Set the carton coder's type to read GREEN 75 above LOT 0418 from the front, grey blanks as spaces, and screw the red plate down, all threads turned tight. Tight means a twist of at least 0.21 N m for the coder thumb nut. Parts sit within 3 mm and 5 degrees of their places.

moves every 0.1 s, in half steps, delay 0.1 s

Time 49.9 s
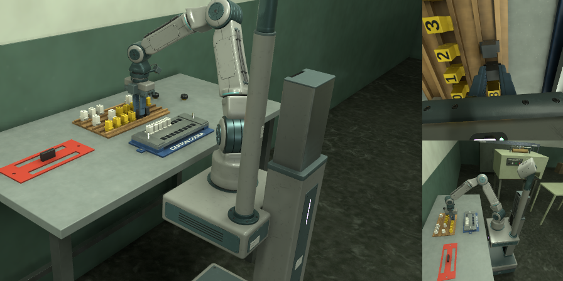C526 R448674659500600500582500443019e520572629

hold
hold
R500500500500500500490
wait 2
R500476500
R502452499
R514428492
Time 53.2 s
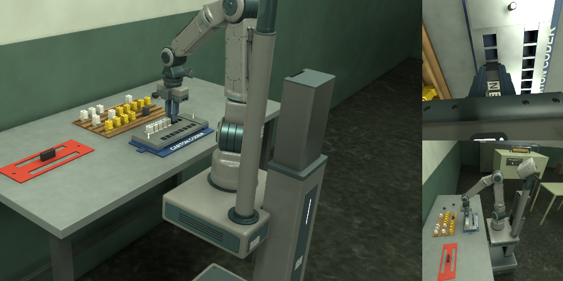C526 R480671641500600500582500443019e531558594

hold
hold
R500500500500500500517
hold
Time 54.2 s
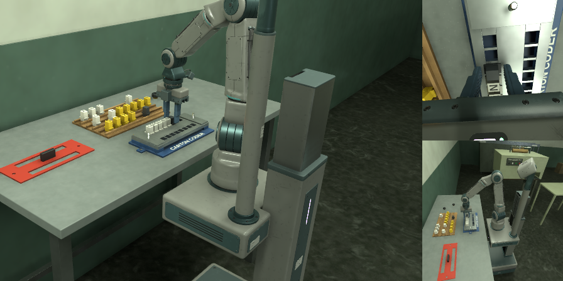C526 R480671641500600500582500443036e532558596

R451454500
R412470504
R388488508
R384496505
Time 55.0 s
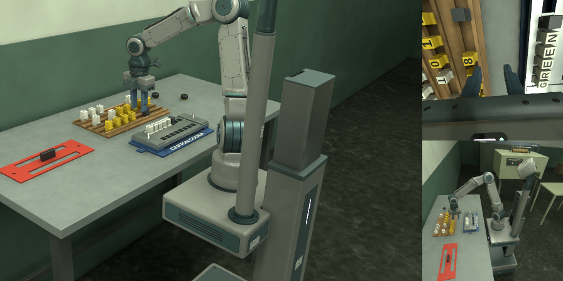C526 R448663643500600500582500443036e523565617

R457518501
R477518500
R492512500
hold
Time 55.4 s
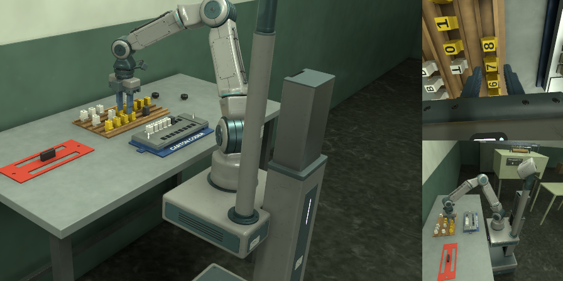C526 R438667643500600500582500443036e515570624

hold
hold
R502516501
R502534501498500501500
R501536502
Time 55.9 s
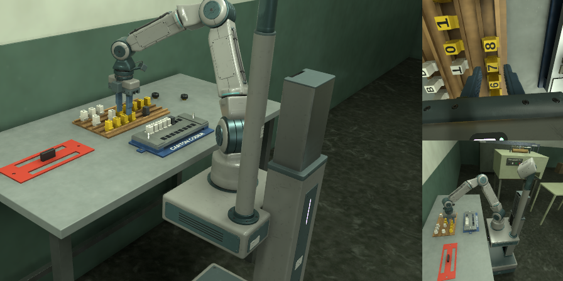C526 R437668643500600500582500443036e515571625

R500524500
R500510500
hold
hold
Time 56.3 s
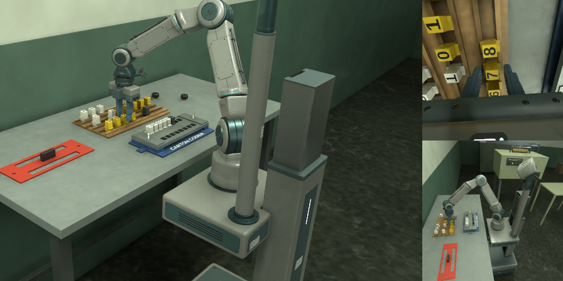C526 R437673643500600500582500443036e513573627

R500500500500500500476
hold
hold
hold
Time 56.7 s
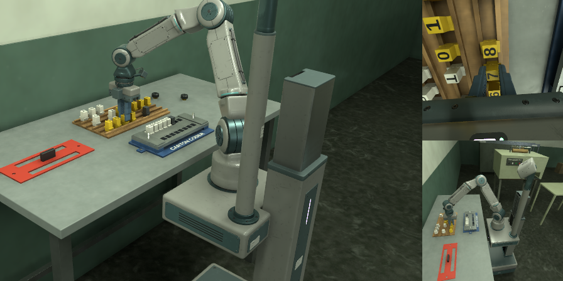C526 R437674643500600500582500443019e513573627

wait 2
R500478500500500500490
R502454501e517488487
R515430502e532476473
R533424502e543468458
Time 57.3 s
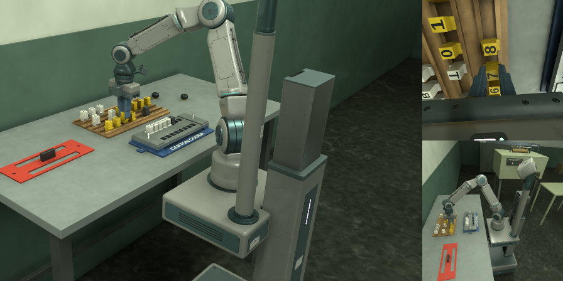C526 R437669643500600500582500443019e515571626

R563440502e553462443
R588466504e559462433
R605488506e557464425
R607496505
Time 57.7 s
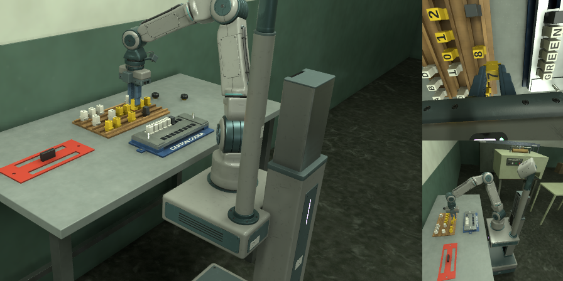C526 R449658644500600500582500443019e525564615

R605500506
R603502506502500499500
R600508505
R588518504
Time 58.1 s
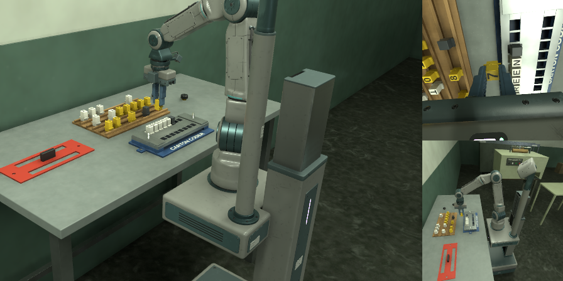C526 R470658646499600500582500443019e532558596

R557534504
R527544501
R508538500
R500524500
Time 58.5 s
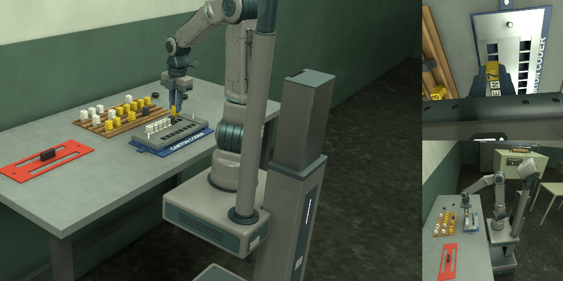C526 R483664646500600500582500443019e531557590

R498510501
hold
hold
R500500500
R500504500
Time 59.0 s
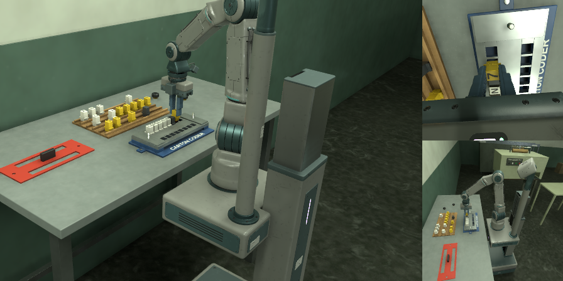C526 R483667646500600500582500443019e532558593

R502508499
R502510499
R500512500
R500512500
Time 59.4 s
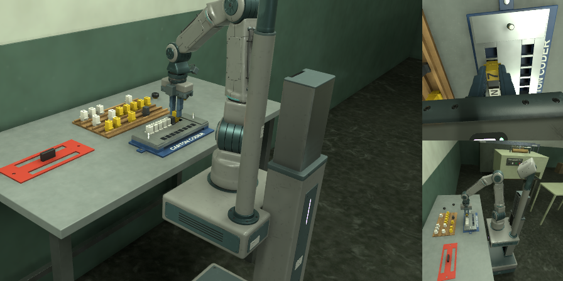C526 R483668646500600500582500443019e532558594

R500512500
R500512500
R500512500
hold
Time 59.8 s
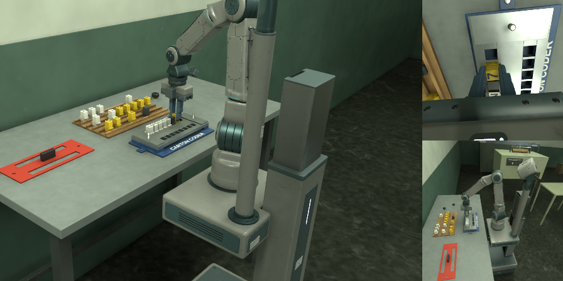C526 R483671646500600500582500443019e533558597

hold
hold
R500500500500500500517
hold
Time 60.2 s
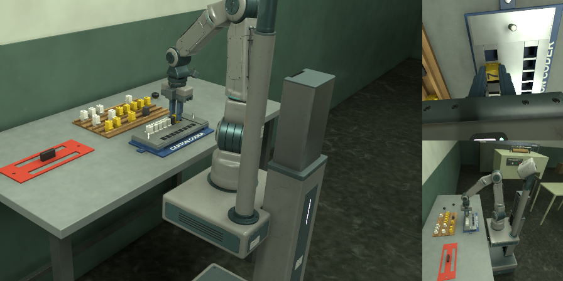C526 R483671646500600500582500443019e533559598

hold
hold
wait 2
R500478500
R493458498
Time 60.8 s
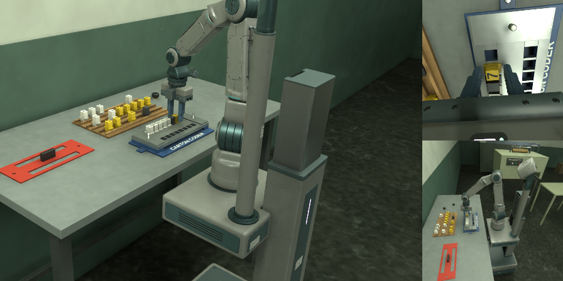C526 R483671646500600500582500443036e533559598

R462454487
R426468478
R404484471
R399494468e493516576
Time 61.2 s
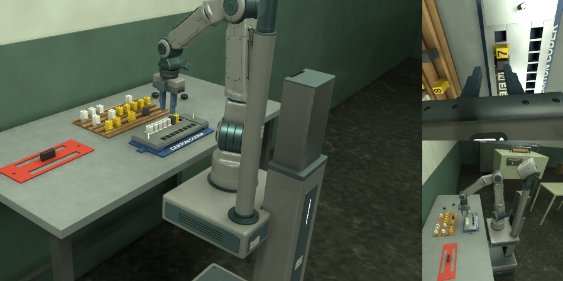C526 R474663643500600500582500443036e531558594

R398500466
R397500469498500501500
R396500467
R398502466
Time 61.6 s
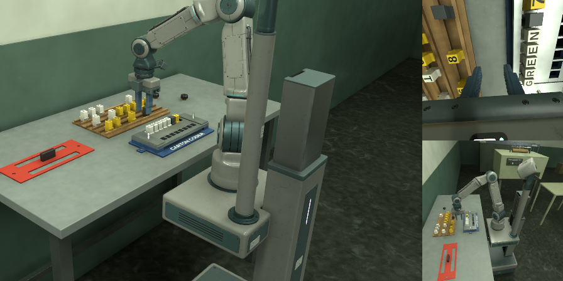C526 R453663636500600500582500443036e527562609

R403502467
R408504470
R421510475
R439516481
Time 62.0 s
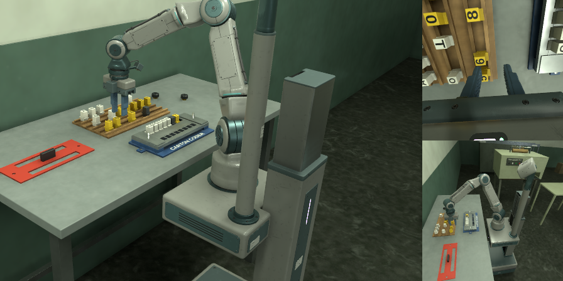C526 R433663630500600500582500443036e515568619

R464518489
R482516494
R496510499
hold
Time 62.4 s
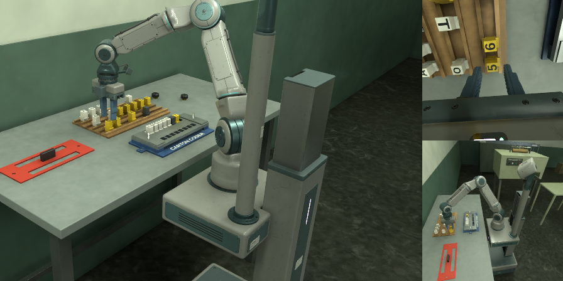C526 R427667628500600500582500443036e507572623

hold
R500500500
R500504500
R500518500
R500532500
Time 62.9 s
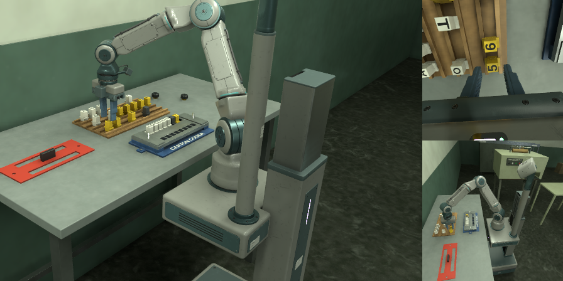C526 R427667628500600500582500443036e507572623

R500534500
R500524500
R502512499
hold
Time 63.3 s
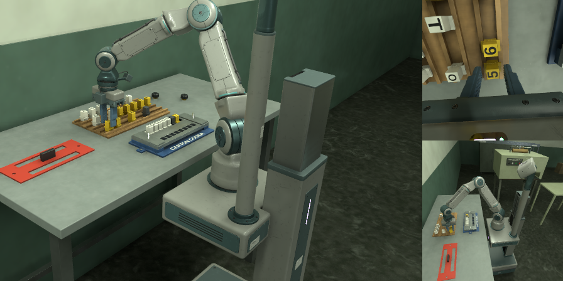C526 R426673628500600500582500443036e505574625

hold
R500500500500500500476
hold
hold
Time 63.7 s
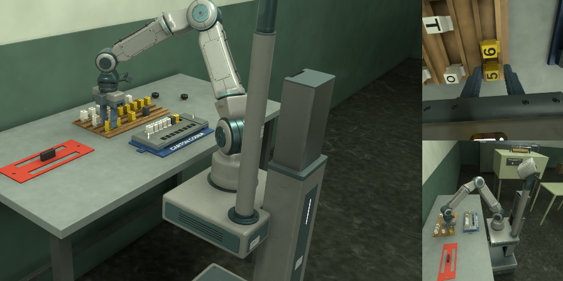C526 R427674628500600500582500443030e505574625

hold
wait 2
R500476500500500500490
R502448501
R518424508
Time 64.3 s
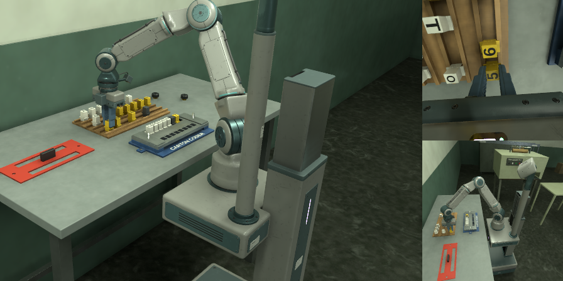C526 R427673628500600500582500443019e505574624

R541420516e554468469
R572442529e570464465
R594472538
R608492540
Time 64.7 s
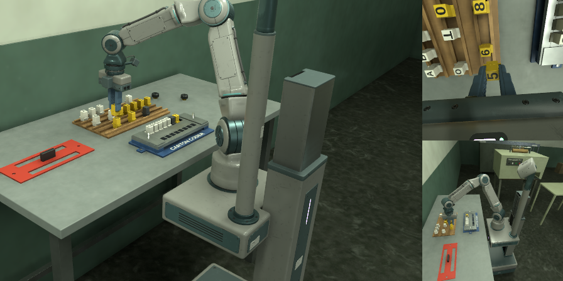C526 R434658631500600500582500443019e516567618

R609498540
R609498540
R608500542
R610500542502500499500
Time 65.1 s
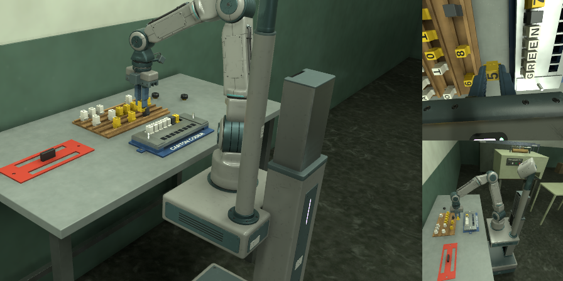C526 R456657639500600499582500443019e529561606

R610500542
R603506539
R591516534
R562532523
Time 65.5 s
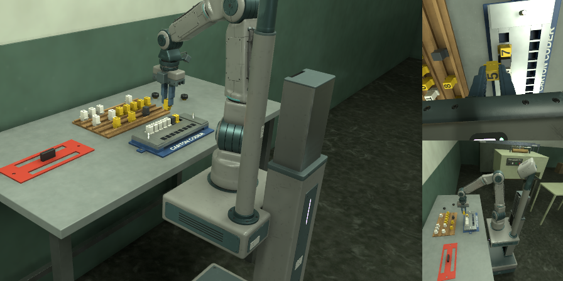C526 R478658648499600500582501443019e531557591

R532544510
R509540504
R502528501
hold
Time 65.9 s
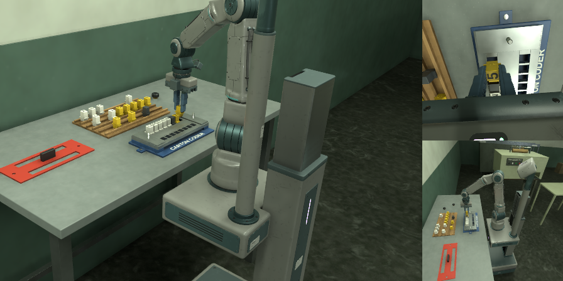C526 R487665651500600500582500443019e533558594

hold
hold
R500500500
R500504500
R500508500
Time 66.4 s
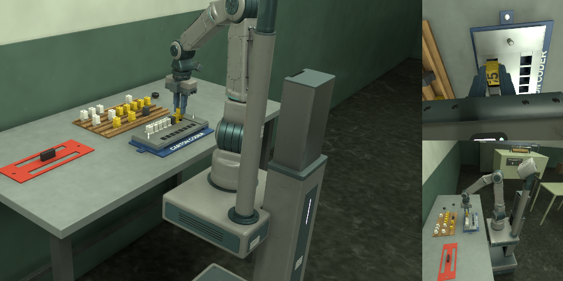C526 R486667651500600500582500443019e533558595

R500510500
R500510500
R500510500
R499510498
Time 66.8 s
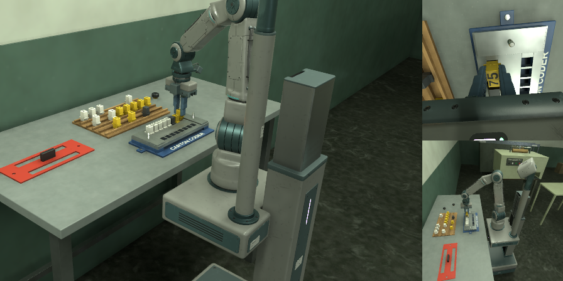C526 R487668651500600500582500443019e534558597

R500510500
R500510500
R500510500
R500508500
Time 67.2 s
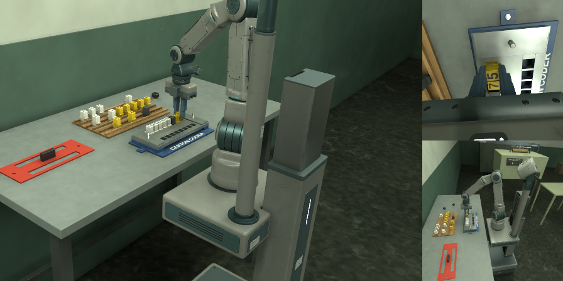C526 R486671651500600500582500443019e534559599

R500506500
hold
hold
R500500500
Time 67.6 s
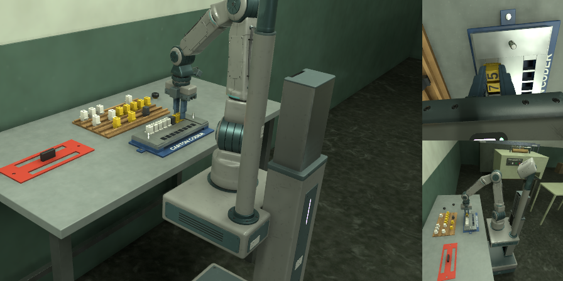C526 R486672651500600500582500443019e535559601

hold
hold
hold
R500500500500500500517
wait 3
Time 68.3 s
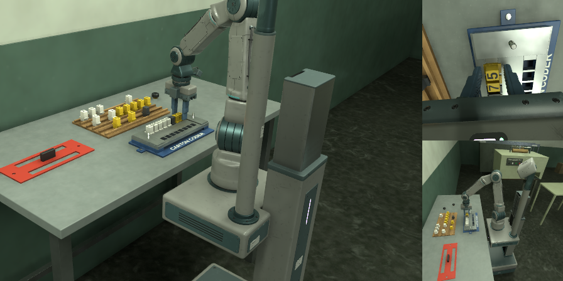C526 R486672651500600500582500443036e535559600

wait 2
R500478500
R495460505
R471456524
R444468546
